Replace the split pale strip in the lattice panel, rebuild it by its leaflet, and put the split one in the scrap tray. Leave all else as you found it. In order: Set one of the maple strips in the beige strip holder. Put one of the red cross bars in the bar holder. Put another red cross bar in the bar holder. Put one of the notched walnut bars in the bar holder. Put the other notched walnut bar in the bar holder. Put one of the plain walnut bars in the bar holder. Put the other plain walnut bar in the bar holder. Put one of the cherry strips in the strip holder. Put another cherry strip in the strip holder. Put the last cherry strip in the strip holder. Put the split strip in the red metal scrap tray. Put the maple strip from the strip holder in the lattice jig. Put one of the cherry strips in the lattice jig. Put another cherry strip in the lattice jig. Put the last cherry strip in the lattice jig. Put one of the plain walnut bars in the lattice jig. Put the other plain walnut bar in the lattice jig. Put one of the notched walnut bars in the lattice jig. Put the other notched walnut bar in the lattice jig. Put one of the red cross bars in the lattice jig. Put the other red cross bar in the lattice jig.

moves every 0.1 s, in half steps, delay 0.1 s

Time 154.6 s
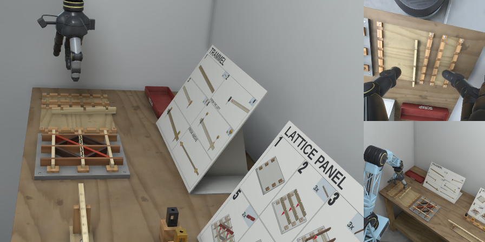C522 R426606605500600500464500593086t500438676i530625657m500547677r470625657e360458553

R507508495t500510500m500490487
R507508495500502500500t500509498m500490492
R509510494t500510493m500490497
R509510494t500510488m500490499
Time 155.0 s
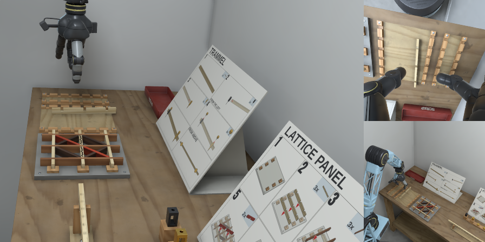C522 R428609604500600500465500594057t500450675i530625657m500531660r470625657e363459553

R507510495500502500500t500511485m500489500
R507510495t500510488m500495500
R507510495t500510493m500495500
R507510495t500508497
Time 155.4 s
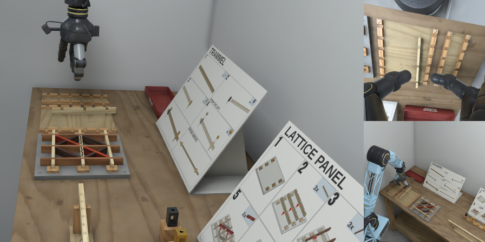C522 R429611603500600500466500594034t500463661i530625657m500521660r470625657e364460553

R505510495500502500500t500506500
R505512495t500505500
R505512495t500506500
R505512495t500505500
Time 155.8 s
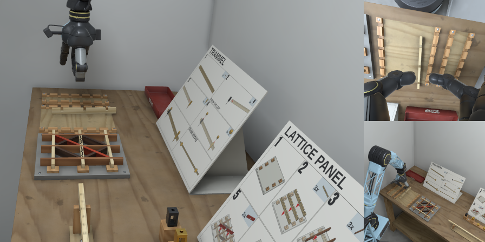C522 R431613602500600500467500594024t500471658i530625657m500519660r470625657e366461553

R506512497500502498500t500505500
R506512497t500505500
R506510497t500502499i500498502m500495498r500498502
R505512495t500501500i500501500m500500501r500501500
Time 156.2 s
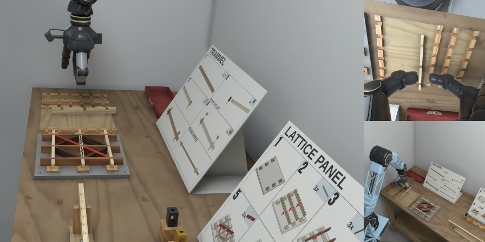C522 R432616601500600500468500595018t500477658i530625657m500519660r470625657e368462553

R504512497t500501499i500499500m500498499r500499500
R504512497500502500500t500501500i500500499m500502501r500500499
R504512497i500501499r500501499
R504514497i500505496r500505496
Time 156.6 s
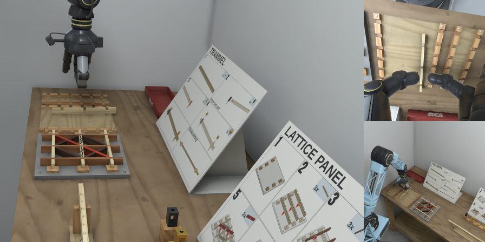C522 R433618600500600500468500595015t500478657i530621660m500517659r470621660e371463554

R502514500i500505496r500505496
R502512500
R502512498
R502514498
